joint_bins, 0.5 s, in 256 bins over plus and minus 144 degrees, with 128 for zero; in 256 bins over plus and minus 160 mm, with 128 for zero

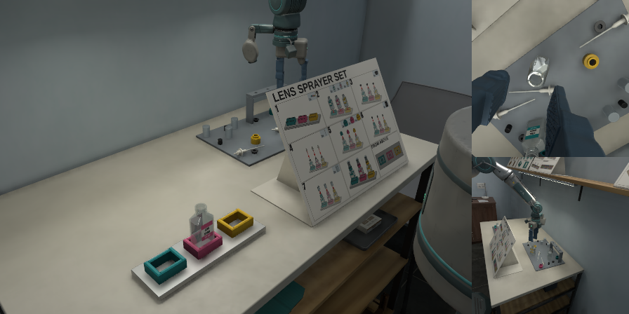R joints 14 54 81 -1 44 44, 658 -153 161, 0 -1 -100, 84 54 -1, 44. Torso joints 321. Base. Camera 2 714 532, 61 -63 -48, -72 -70 -1

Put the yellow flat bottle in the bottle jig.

128 133 127 128 124 128 125 128 128 128 128
